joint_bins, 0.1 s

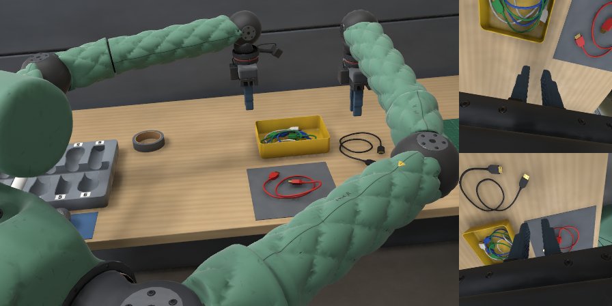R joints 92 23 -80 61 86 -100 93, 1008 -146 183, 0 0 -100, -82 -57 0, 20. L joints 97 28 -90 73 94 -94 -10, 953 134 172, 1 0 -100, -82 -57 -1, 20. Torso joints 538. Camera -272 -603 827, 73 48 -49, 52 -85 -7

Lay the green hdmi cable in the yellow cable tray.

128 128 128 128 128 128 128 46 128 130 128 130 128 127 129 46 128
